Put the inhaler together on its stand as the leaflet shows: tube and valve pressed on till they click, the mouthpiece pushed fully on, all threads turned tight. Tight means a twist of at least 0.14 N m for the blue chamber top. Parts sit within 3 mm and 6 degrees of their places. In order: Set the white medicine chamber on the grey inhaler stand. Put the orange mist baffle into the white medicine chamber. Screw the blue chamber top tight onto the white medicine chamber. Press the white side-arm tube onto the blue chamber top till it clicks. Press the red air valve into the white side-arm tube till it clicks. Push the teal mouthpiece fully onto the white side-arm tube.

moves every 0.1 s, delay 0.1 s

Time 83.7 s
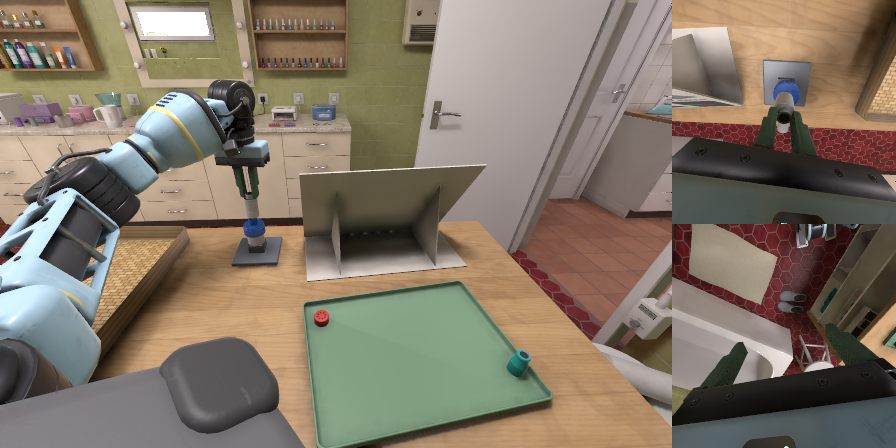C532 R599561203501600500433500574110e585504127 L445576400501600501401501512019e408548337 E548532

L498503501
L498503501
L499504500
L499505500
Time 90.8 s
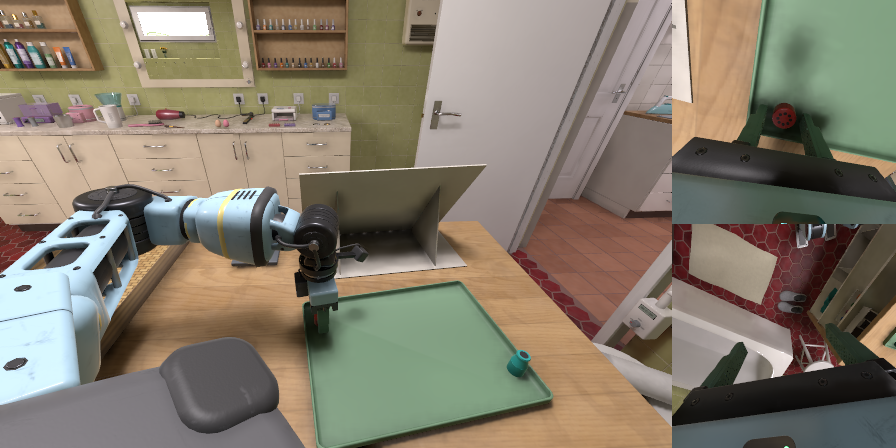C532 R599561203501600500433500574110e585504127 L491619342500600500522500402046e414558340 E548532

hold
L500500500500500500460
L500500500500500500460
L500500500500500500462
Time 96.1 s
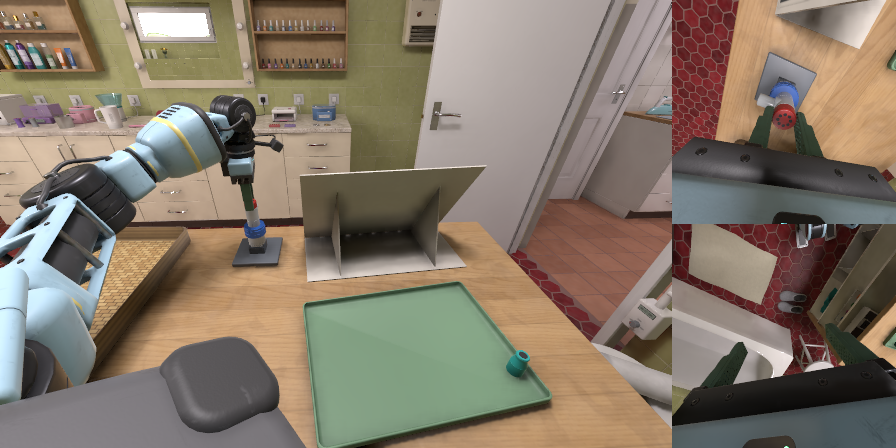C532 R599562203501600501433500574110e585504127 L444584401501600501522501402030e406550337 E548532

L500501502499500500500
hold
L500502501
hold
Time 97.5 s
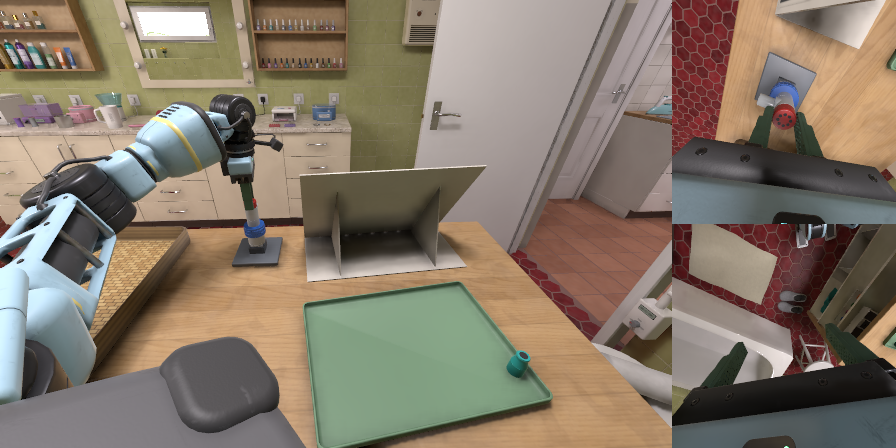C532 R599562203501600500433500574110e585504127 L444583400501600500522500402030e406550337 E548532

hold
hold
hold
hold
Re499506500 L500488500e506504503
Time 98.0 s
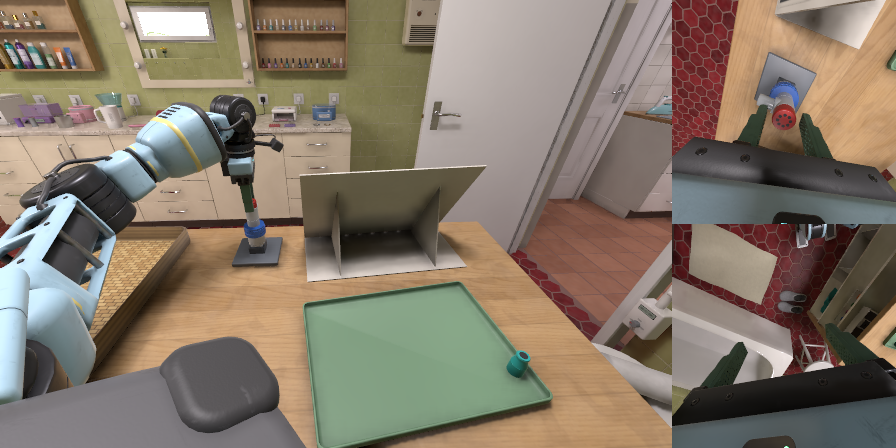C532 R599562203501600500433500574110e585504127 L444583400501600500522500402046e406550337 E548532

L502477497e507502504
L511478484500500498500e497499498
L520485471501500494500
L526498462501501493500
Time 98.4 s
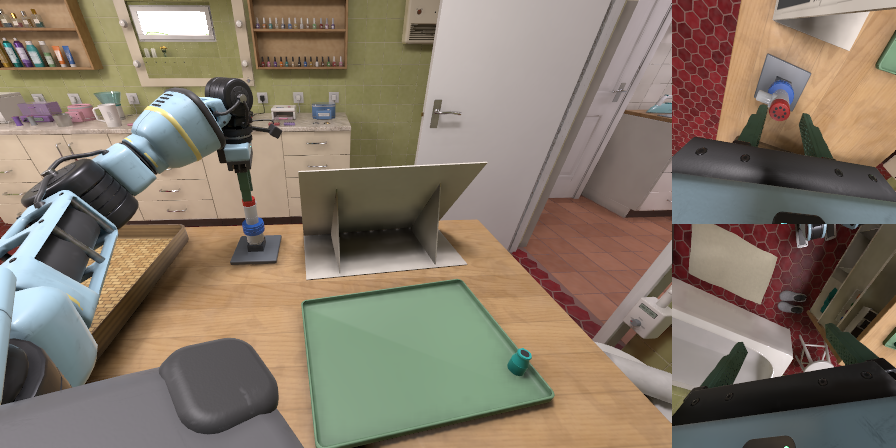C532 R599560202501600500433500574110e584503126 L446574397502600500522500402046e406548336 E548532

L530506459501501492500
L535510459501500491500
L538510461500500491500
L540510463500501491500
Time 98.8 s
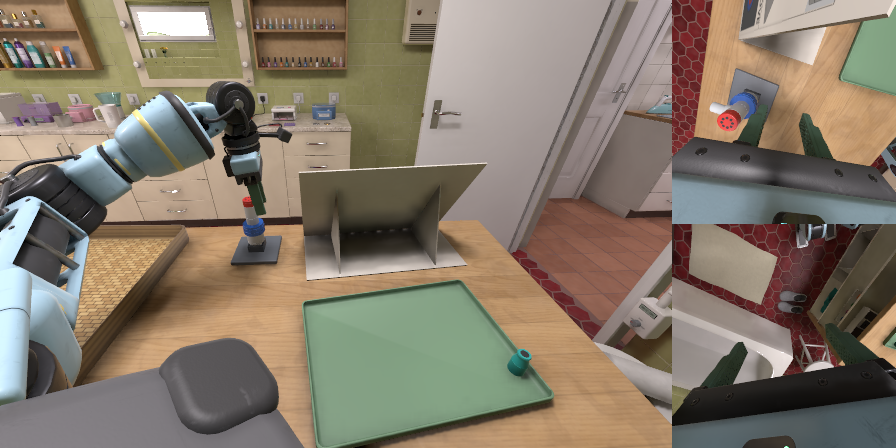C532 R599560202501600500433500574110e585503127 L459576381513599503521500402046e397548331 E548532

L541510464501501491500
L541510465501501491500
L542510467501501490500
L544510468501501490500
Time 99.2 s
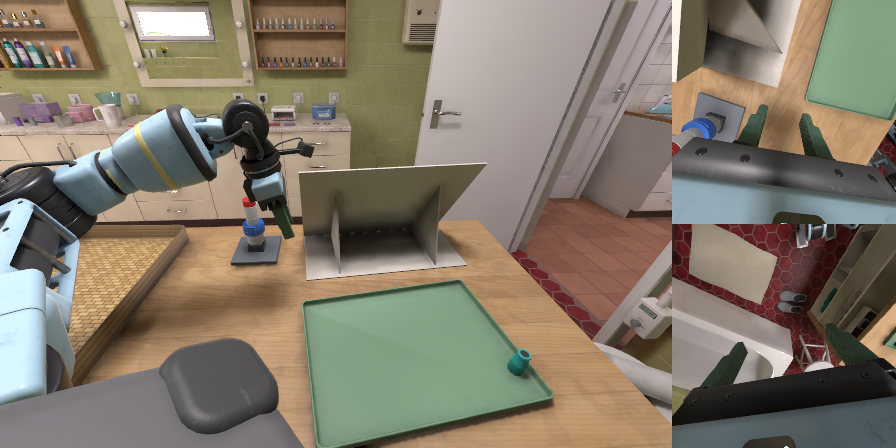C532 R599560202501600500433500574110e585503127 L476579365526597505520500402046e396549330 E548532

L545510469501500491500
L546510469501500491500
L545509470501501491500
L545509471501501491500e520504513
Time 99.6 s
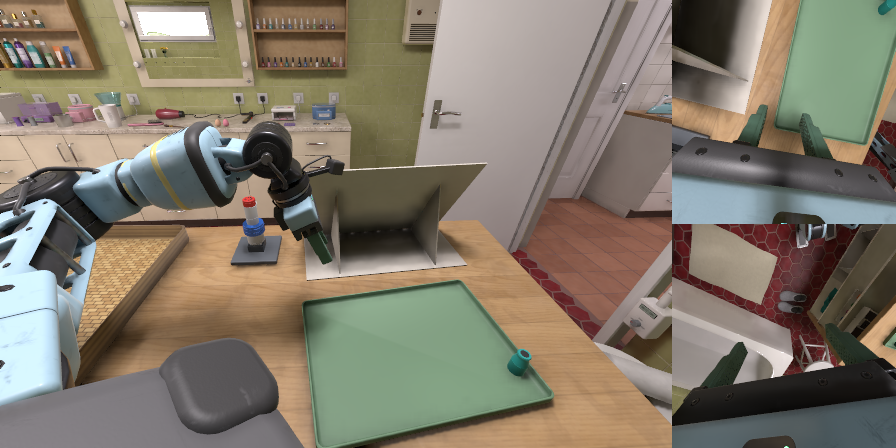C532 R599560202501600500433500574110e584503127 L496584351538592507519499402046e401551334 E548532

L546509472501501491500
L546508473502501491500
L546509473502501491500
L546508474501500491500
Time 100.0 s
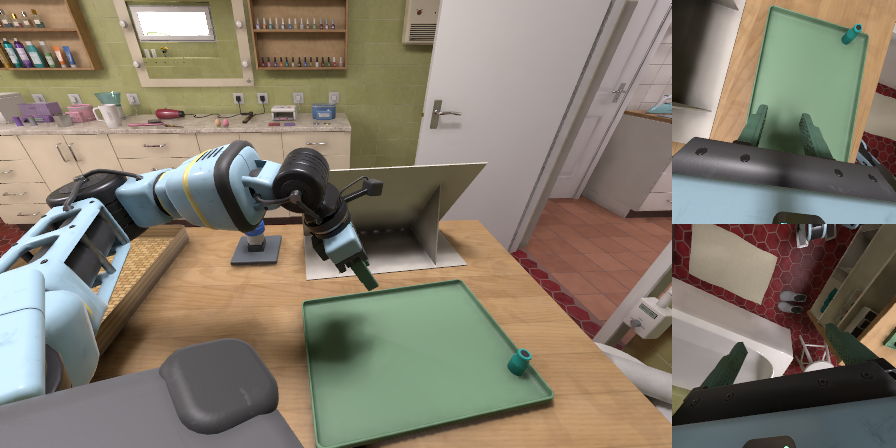C532 R599560202501600500433500574110e584503127 L516587339550586508517499402046e412553340 E548532

L546508474501500491500
L547508474502501491500e541513509
L547508475502501491500e544513506
L547508476502500491500e545516503
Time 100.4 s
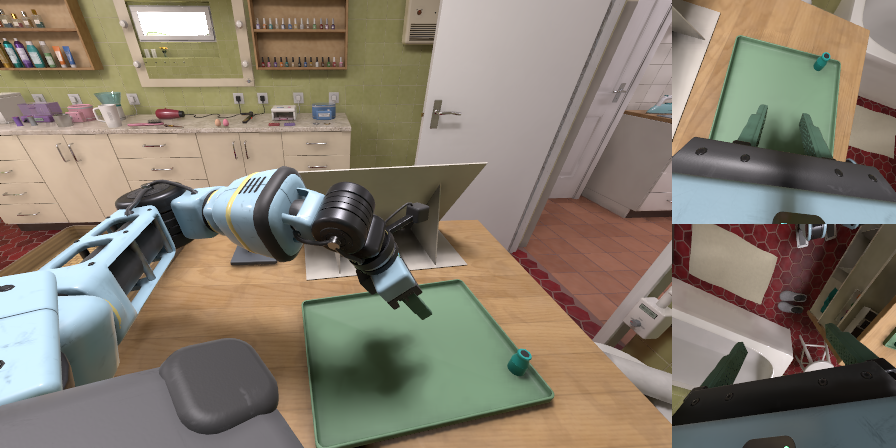C532 R599560202501600500433500574110e584503126 L536591328561579509516499401046e430559345 E548532

L546509476502500491500e544518500
L543511478502501492500e539518498
L536515482502501493500
L523518489
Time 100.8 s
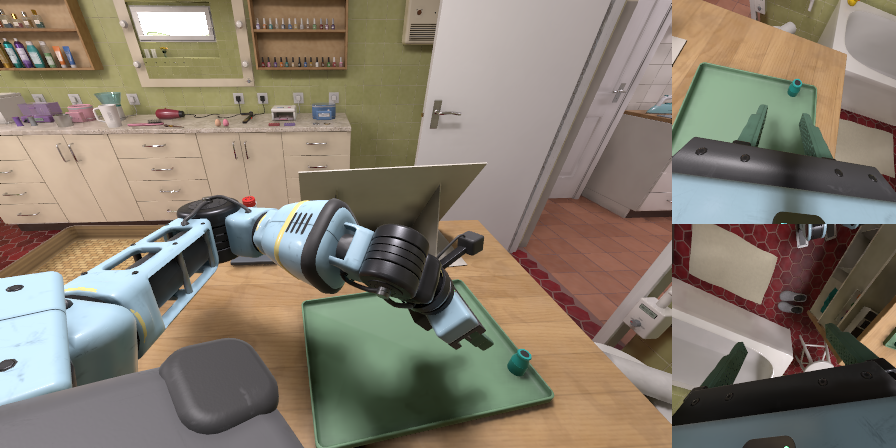C532 R599560202501600500433500574110e584503127 L556595318570570511516499401046e449566345 E548532

L510518495500500498500
L503512499
hold
hold
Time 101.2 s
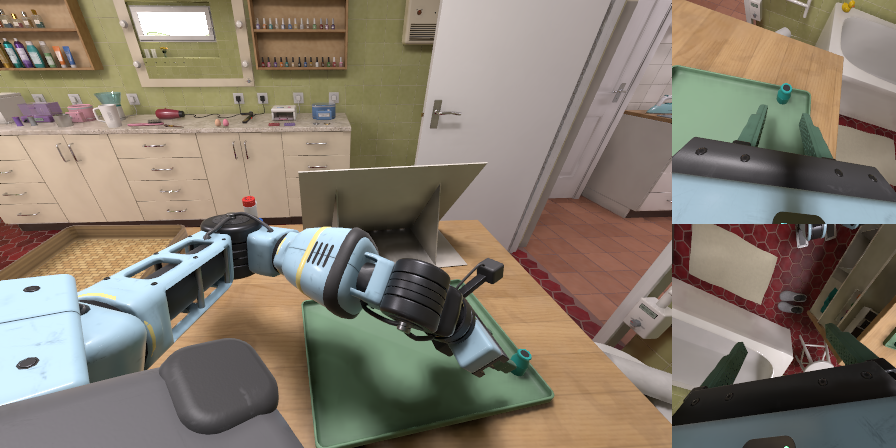C532 R599560202501600500433500574110e584503126 L563602314573567511515499401046e454572343 E548532

hold
hold
L508507502501500500500
L517515503
L520519503
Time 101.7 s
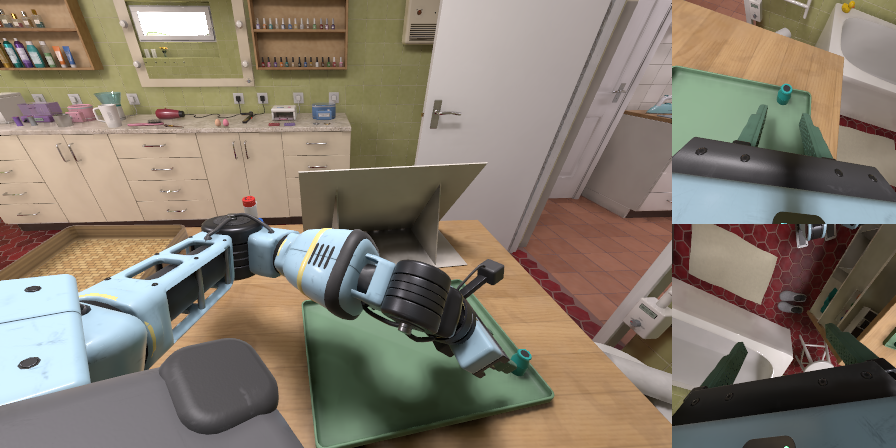C532 R599560202501600500433500574110e585503127 L564603315573567511515500401046e455573343 E548532

L519518503
L518516503501499499500e514506495
L517516502
L516514502
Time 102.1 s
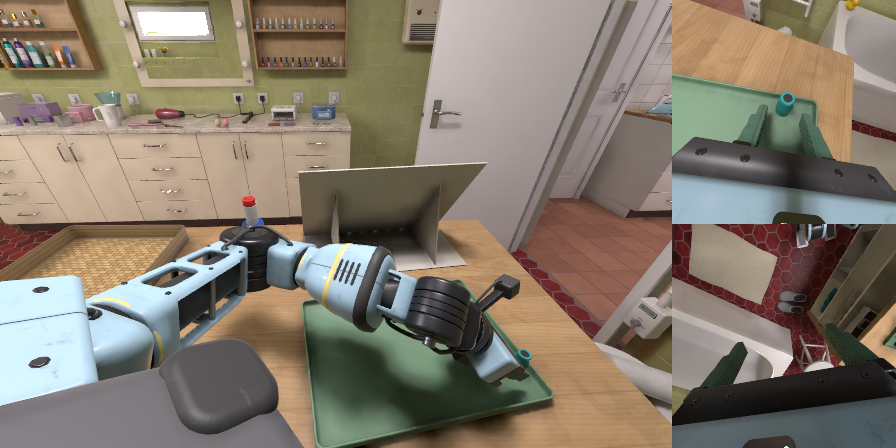C532 R599560202501600500433500574110e584503126 L573611316573567512516501401046e462577341 E548532

L513512502
L507506502
L502502500
hold
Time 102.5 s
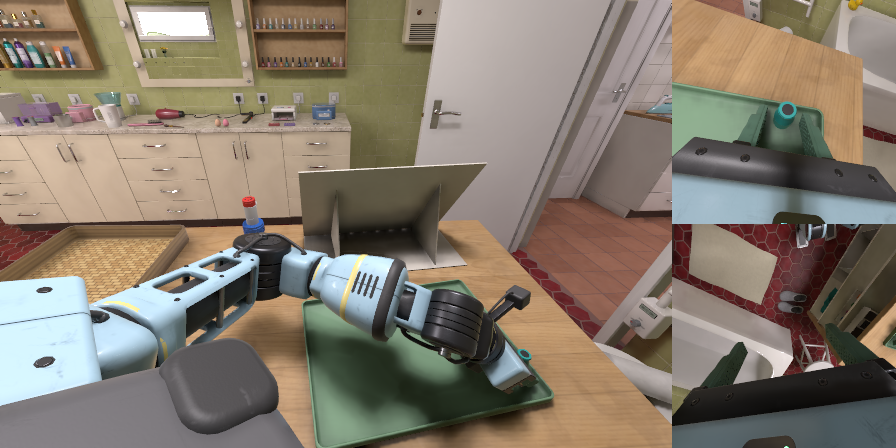C532 R599560202501600500433500574110e584503127 L578616317573567513516501401046e466579339 E548532

L500500500500500500460
L500500500500500500460
L500500500500500500460
L500500500500500500473
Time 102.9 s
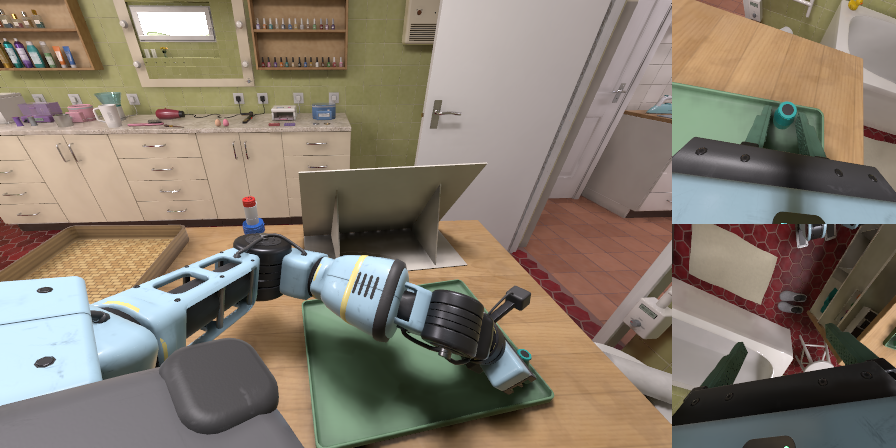C532 R599560202501600500433500574110e584503127 L578616317573567513516501401027e466580339 E548532

hold
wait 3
L500486500
L497474501498499502500
L482476504492494512500
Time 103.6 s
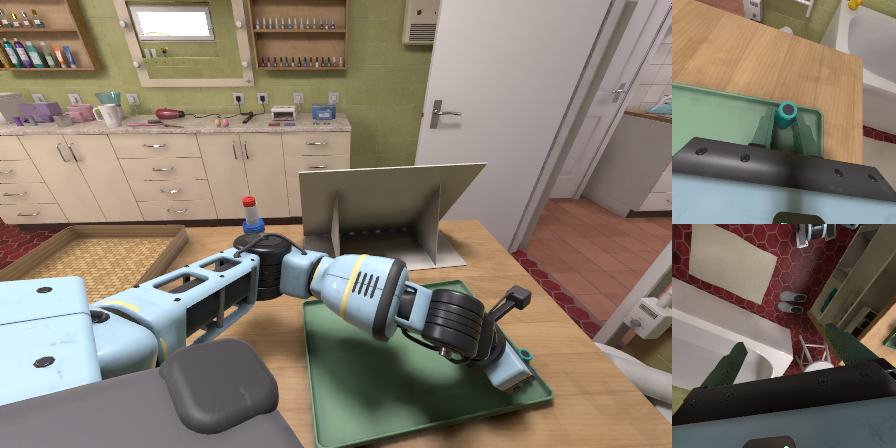C532 R599560202501600500433500574110e584503126 L578614317574567512516501401025e466579339 E548532

L465485505485489522500
L454495504481486529500e499475507
L448503504479484533500e500479505
L446506504478483535500
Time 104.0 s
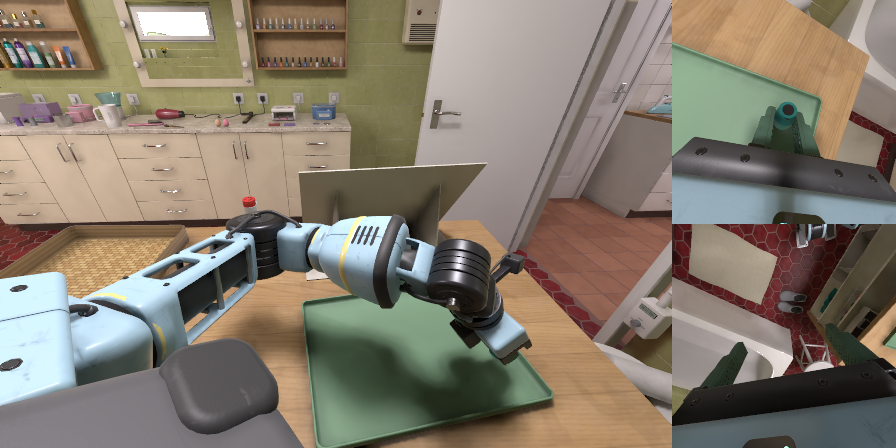C532 R599560202501600500433500574110e585503127 L565606318551586506531488406025e466569342 E548532

L445505503477483536500
L445503502477483536500
L446501502478483535500
L447500502478483534500e494494503
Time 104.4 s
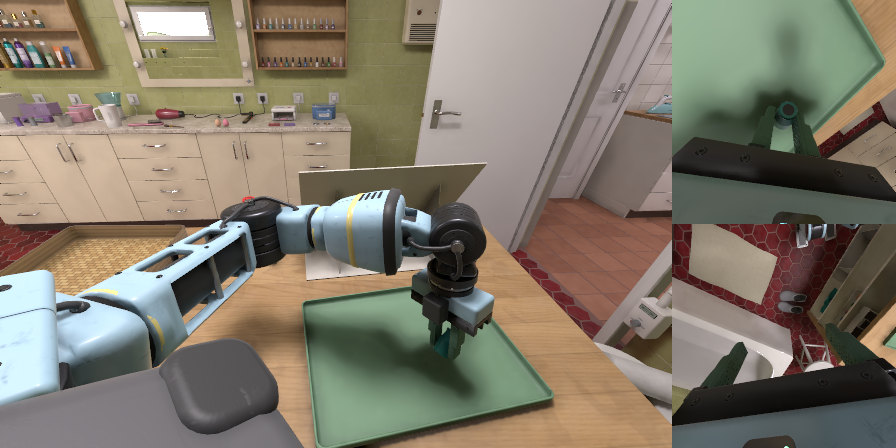C532 R599560202501600500433500574110e584503127 L542608320504598481561483423025e465566343 E548532

L451500502479484533500e492486504
L461503502483487527500e494489503
L473508501488491519500e496495501
L485514500494495510500e498501500
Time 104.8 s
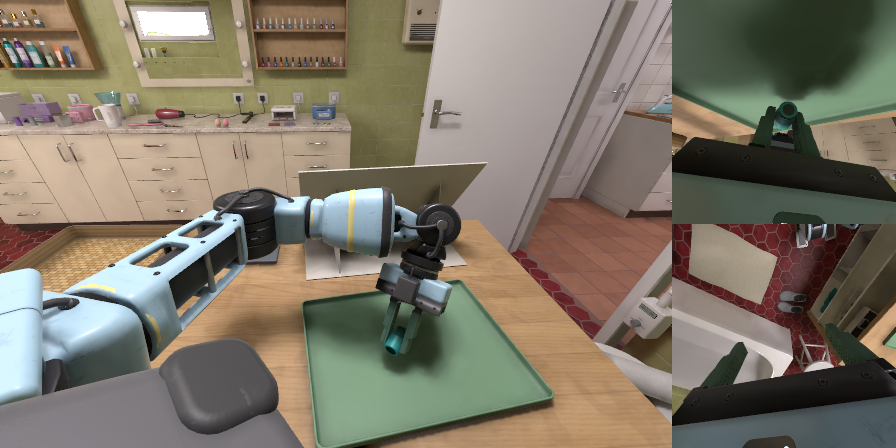C532 R599560202501600500433500574110e584503126 L520609320467579448583497444025e461562344 E548532

L494515501498498504500e500505499
L498511500e501503500
L500504500e500501500
hold
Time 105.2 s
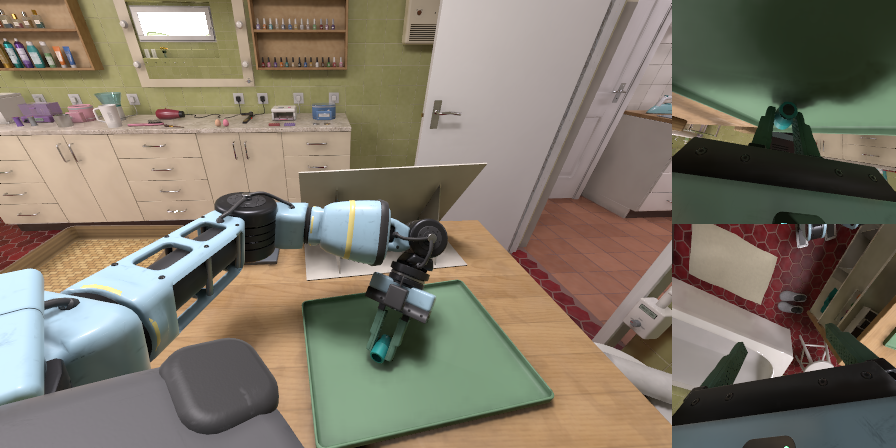C532 R599560202501600500433500574110e584503126 L518614320464575444584501446025e461563344 E548532

hold
hold
hold
hold
L500502500
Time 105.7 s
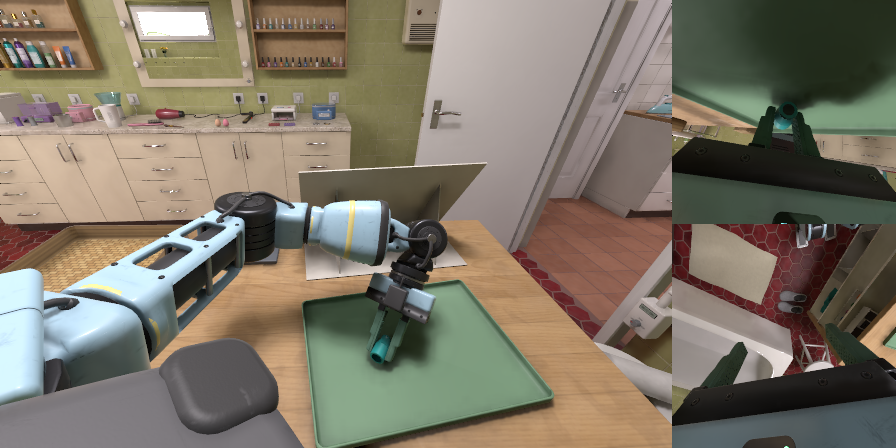C532 R599560202501600500433500574110e584503127 L518614320464575444584501446025e461563344 E548532

L500504500
L500505500
L500504500
L500504500499500500500
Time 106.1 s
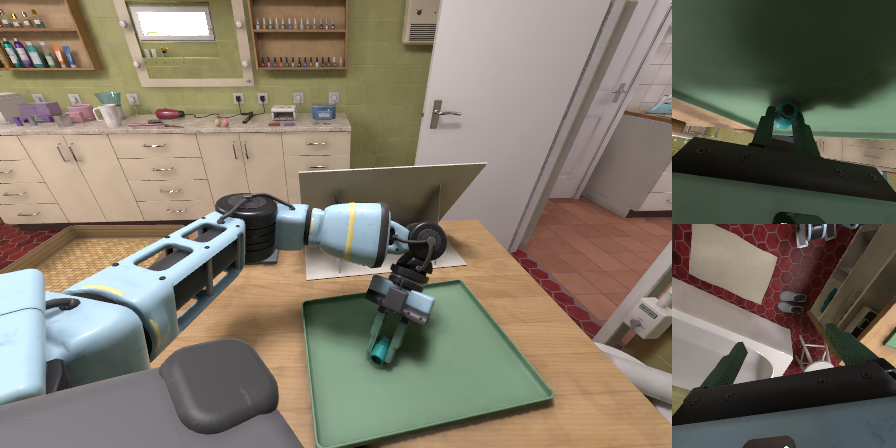C532 R599560202501600500433500574110e584503127 L518616320464575444584501446025e461564344 E548532

L500504501
L500505501
L500500500
hold
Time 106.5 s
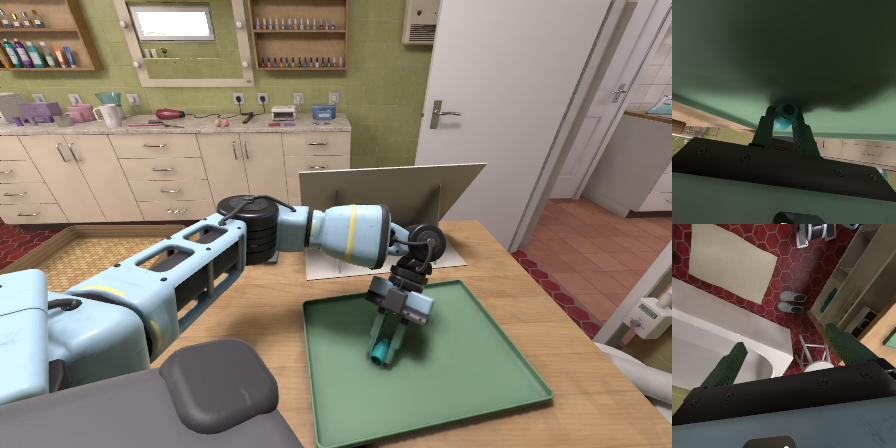C532 R599560202501600500433500574110e585503127 L518617321464574443584500446025e462564344 E548532

hold
hold
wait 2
L500500500500500500513
hold
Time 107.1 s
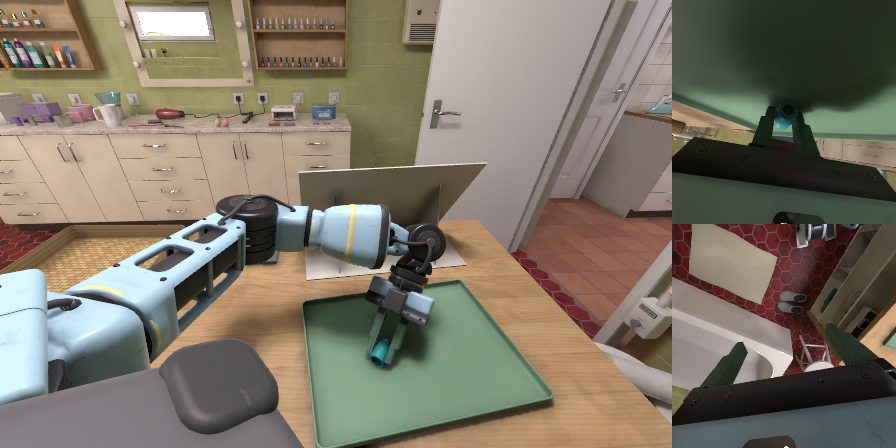C532 R599560202501600500433500574110e584503127 L518617320464575444584500447029e461564344 E548532

hold
hold
hold
hold
L500500501505499497500
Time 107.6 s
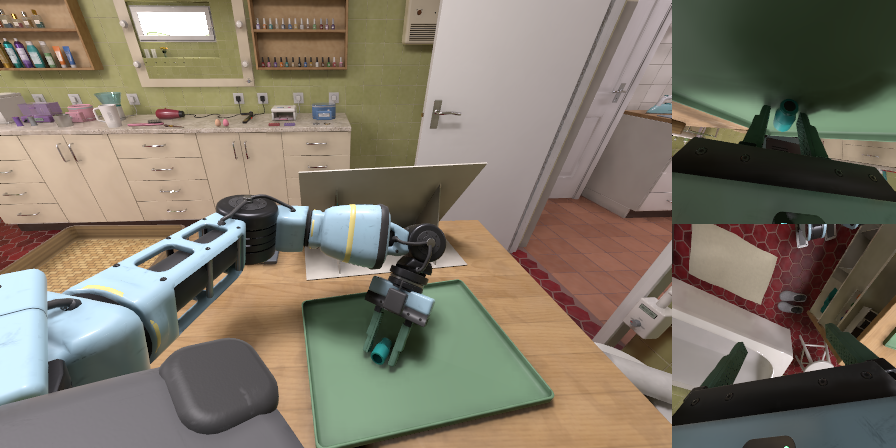C532 R599560202501600500433500574110e584503127 L518617320464575444585500447038e461564344 E548532

L501500501511499493500
L501500502517500489500
L502500503522500486500
L502500503524500485500
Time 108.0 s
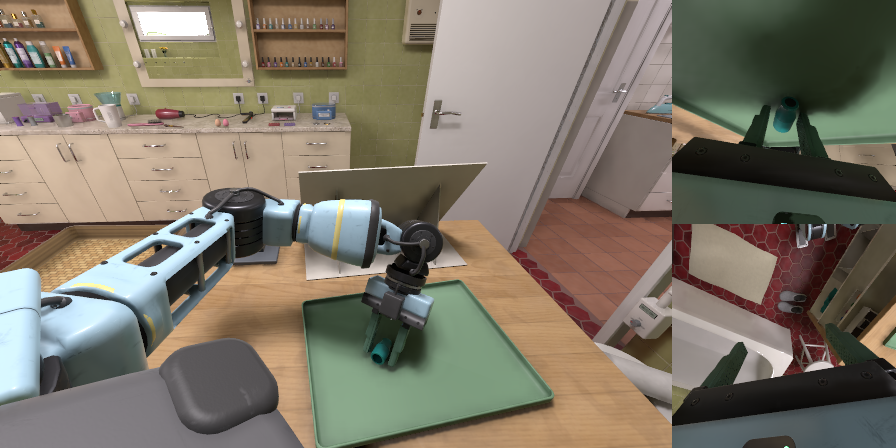C532 R599560202501600500433500574110e584503127 L518617321474588460585500447038e457562345 E548532

L501500502524500485500
L501501502523500485500
L501501502521500486500
L501501501517500489500
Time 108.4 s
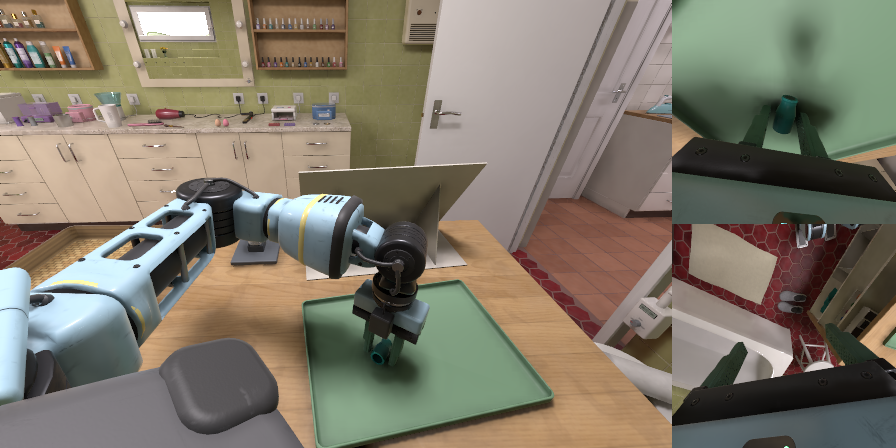C532 R599560202501600500433500574110e585503127 L519617322496600494585500447038e448558346 E548532

L501500500511500492462
L500500500506500496500
hold
hold
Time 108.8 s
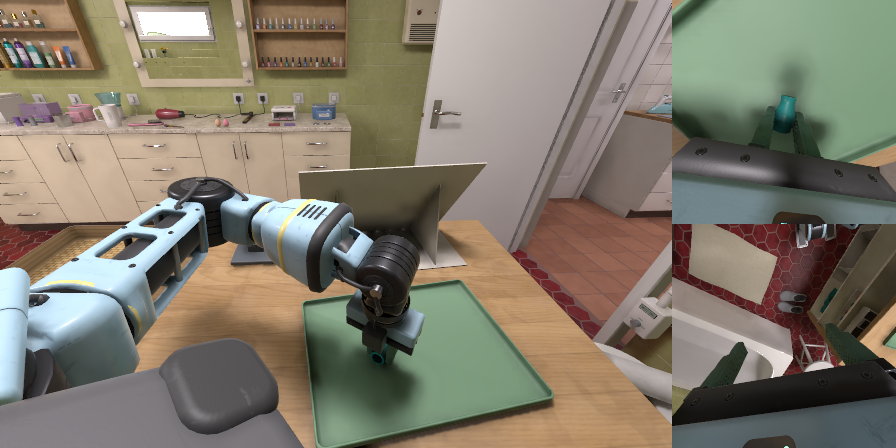C532 R599560202501600500433500574110e584503127 L519617322506599509585500448025e444557346 E548532

hold
hold
L500488501
L500473501e499485501
L498459503e496479501
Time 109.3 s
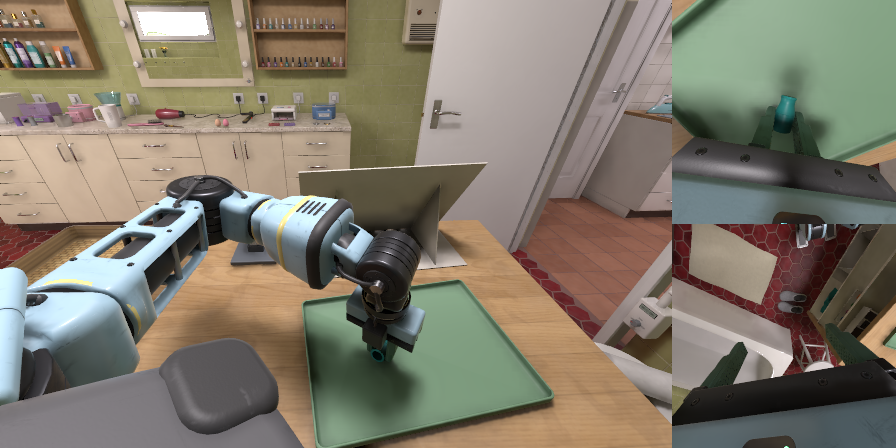C532 R599560202501600500433500574110e584503126 L519613322506599509585500448025e444557346 E548532

L493452507500498500500e491478500
L483455515500496500500
L474462524500495501500
L468470531501495501500
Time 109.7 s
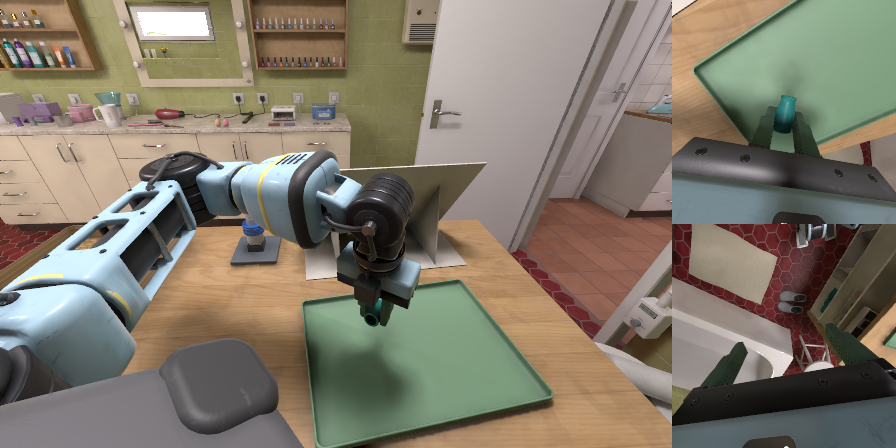C532 R598560202501600500433500574110e584503127 L513594327506599509587500451025e439548346 E548532

L465476534501494500500
L464479536501493500500
L464480536501493500500
L463481537502493501500
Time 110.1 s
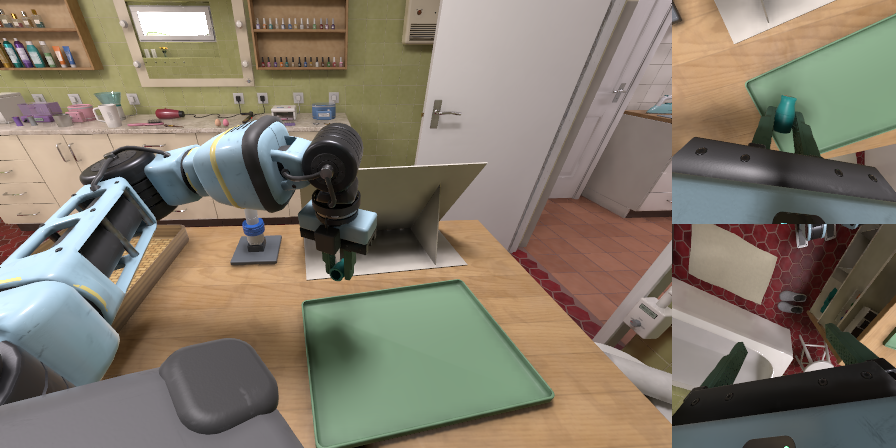C532 R599560202501600500433500574110e584503126 L498583342505599511591500459025e422545343 E548532

L464482537502493501500
L464483538502493500500
L464484538502493500500
L464485539501493500500
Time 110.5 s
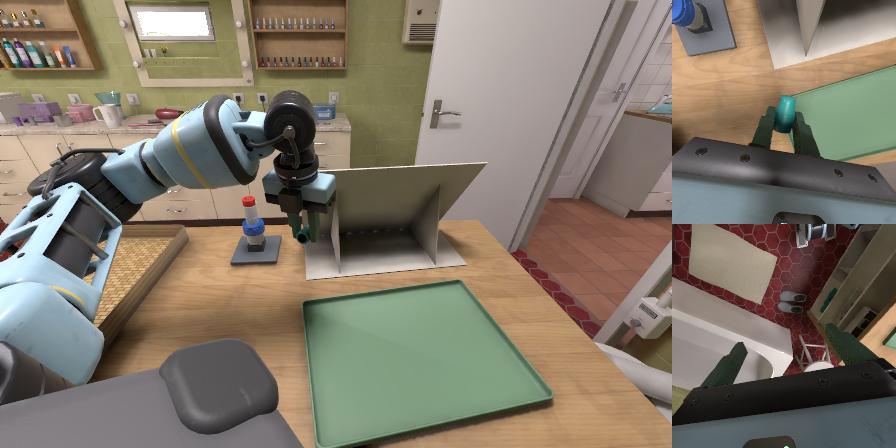C532 R599560202501600500433500574110e584503126 L482576358503599513595501469025e409546338 E548532

L464486539501493500500
L464488540502492500500
L465489541502492500500
L465492541502493500500
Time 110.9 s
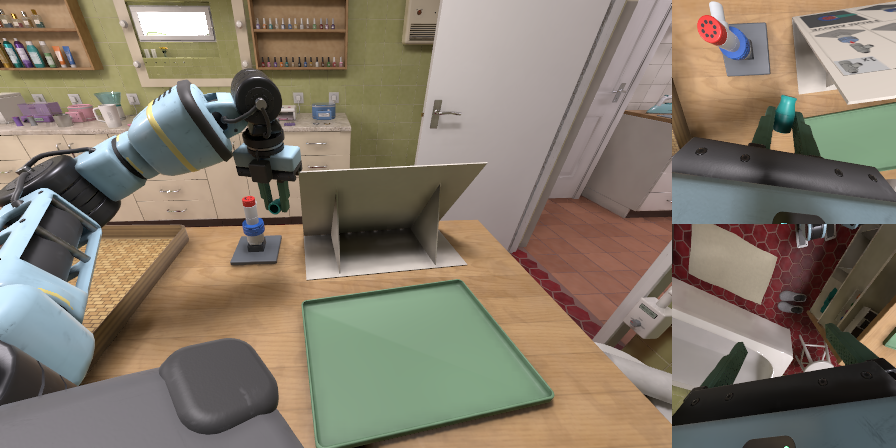C532 R599560202501600500433500574110e584503126 L464569378502599515598501481025e402546334 E548532

L465494543502493500500
L466497544503493500500e501497500
L468499544503493500500e505496502
L469502544503492500500e509496504
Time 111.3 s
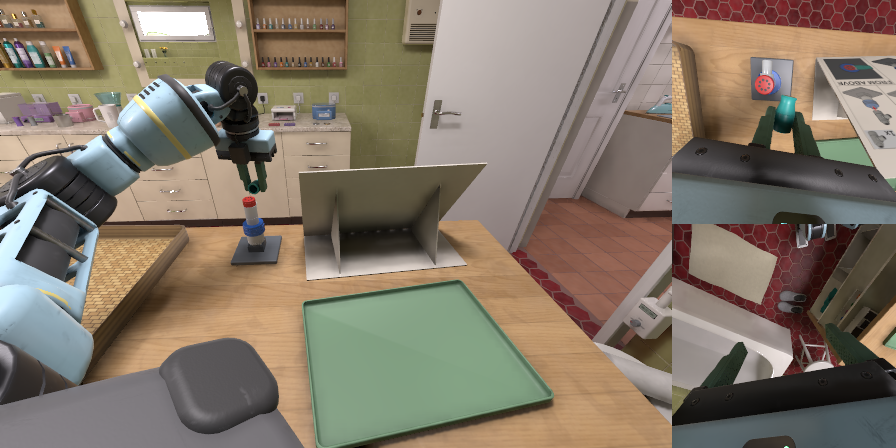C532 R599560202501600500433500574110e585503127 L449568397501598518600500492025e402546334 E548532

L471505545502492500500e513497507
L474509544502493500500e516496508
L479515541503494500500
L491519529503496500500
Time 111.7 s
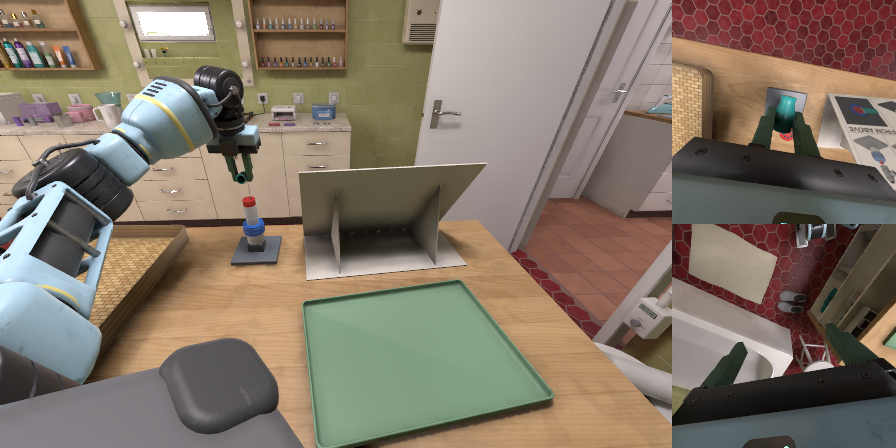C532 R599560202501600500433500574110e585503126 L437572415500598520600499503025e409544338 E548532

L503521516502498500500
L510521507
L513520501
L514518499
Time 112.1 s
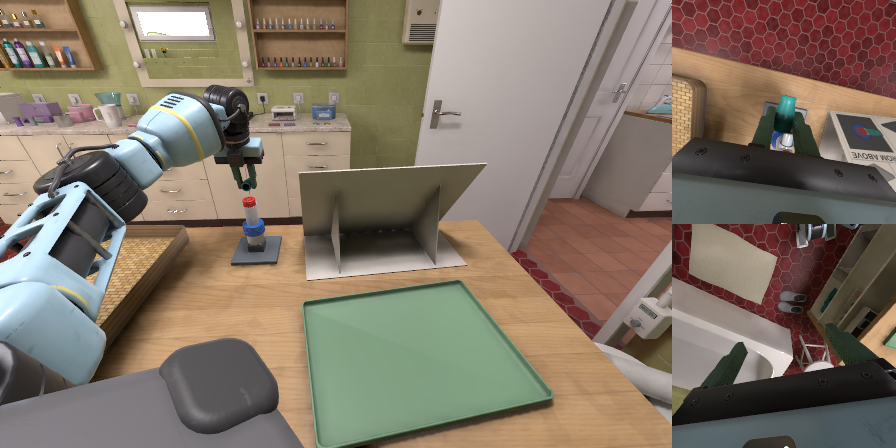C532 R599560202501600500433500574110e585503127 L440581419500598521600499504025e411546339 E548532

L511515499
L507509499
hold
hold
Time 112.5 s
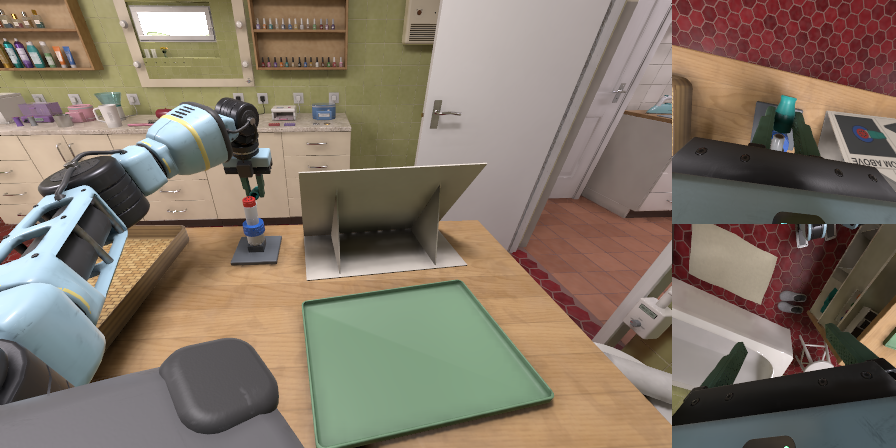C532 R599560202501600500433500574110e585503127 L443585419500598521600499504025e411547339 E548532

hold
L500500500
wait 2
L500501499
L500502498501500500500
L500503498
L501503497501500500500
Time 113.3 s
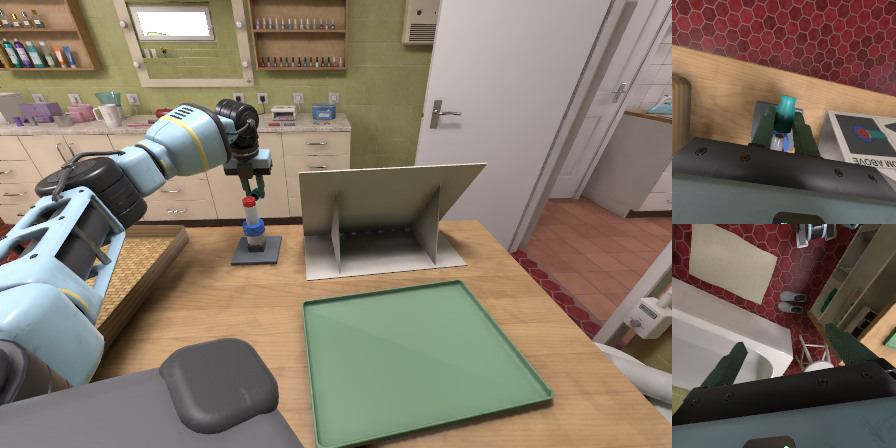C532 R599560202501600500433500574110e585503127 L443586418500598522600499504025e410548339 E548532

L501503497502499500500
L500504497
L500504497501500500500
L500503497501500500500
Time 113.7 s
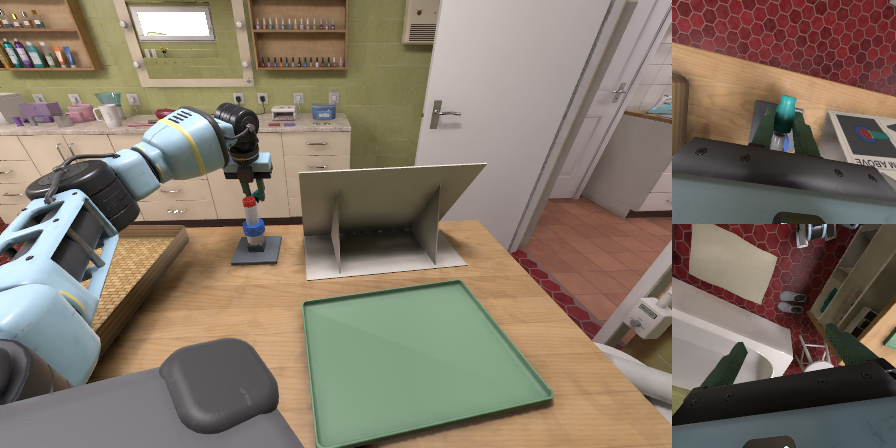C532 R599560202501600500433500574110e585503127 L444587417499597524600499505025e408548337 E548532

L500502497501500500500
L500501496501500500500
L501500495
L501500495
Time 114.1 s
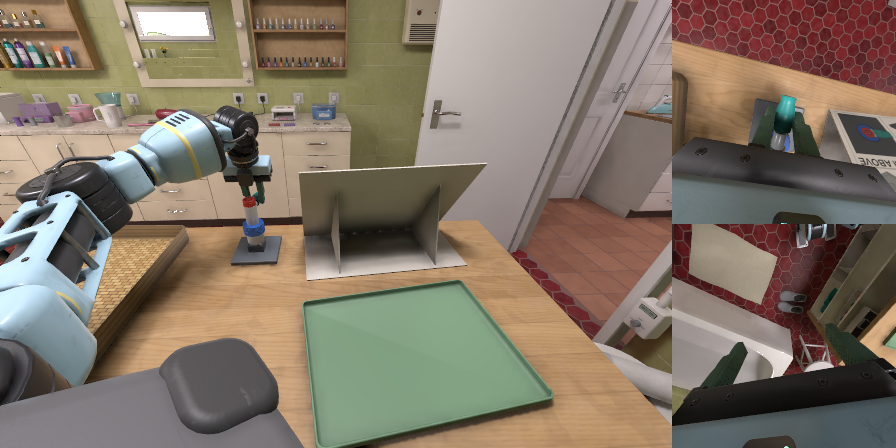C532 R599560202501600500433500574110e585503127 L444588415499597526600499505025e406549336 E548532

L500500495
L500500495
L500500495
L501500496
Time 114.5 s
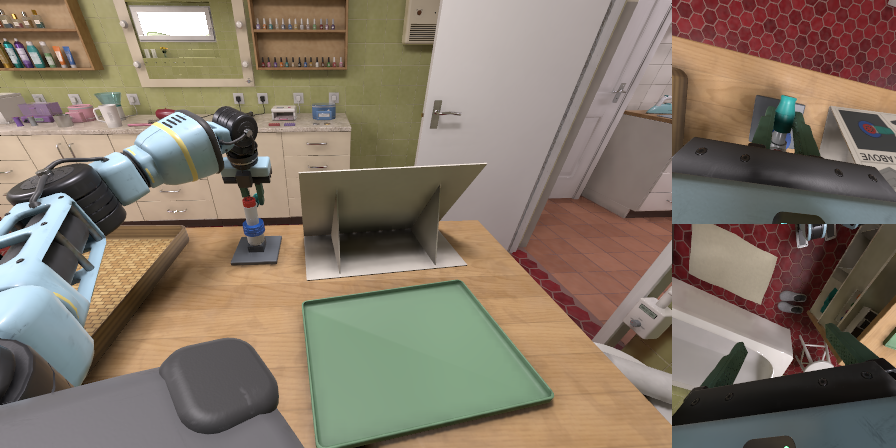C532 R599560202501600500433500574110e585503127 L444588413499597526600499505025e404549335 E548532

L501500496
L500500495
L499500495
L500500495
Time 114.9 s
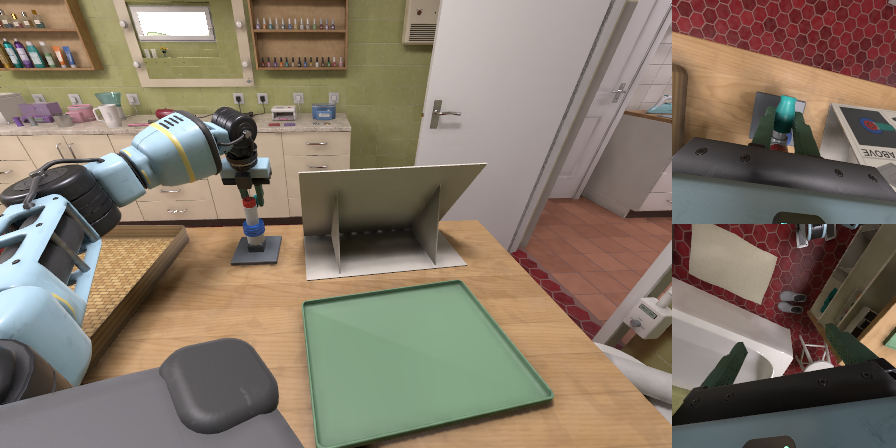C532 R599560202501600500433500574110e585503127 L444588411499597526600499505025e402549334 E548532

L501500495
L501500495
L500501496
hold
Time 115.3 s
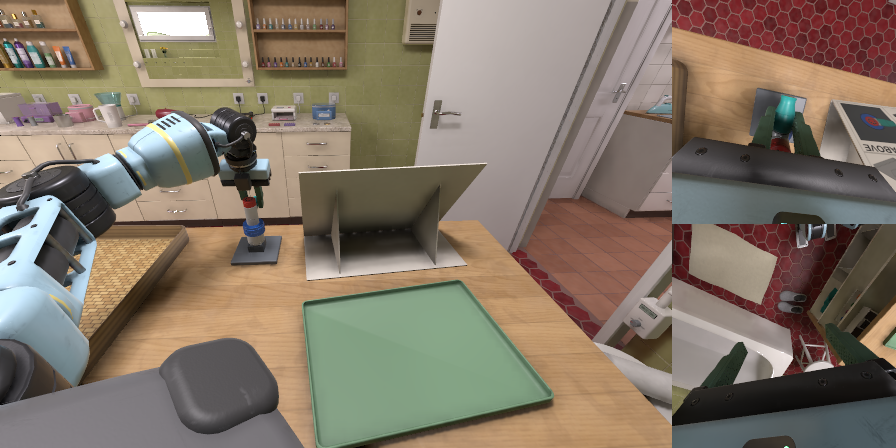C532 R599560202501600500433500574110e585503127 L444588409499597526600499505025e400549333 E548532

hold
L500500500
hold
hold
L500501500
L500501500500500500516
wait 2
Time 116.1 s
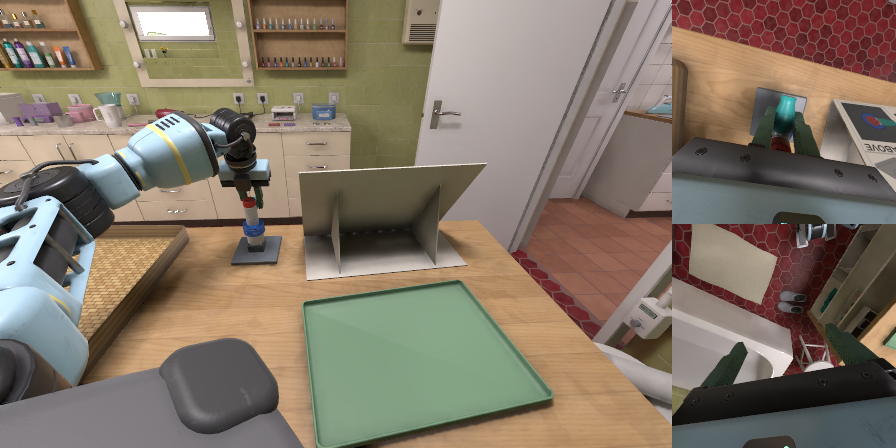C532 R599560202501600500433500574110e585503127 L444588409499597526600499505029e400549333 E548532

hold
hold
hold
hold
L500489502
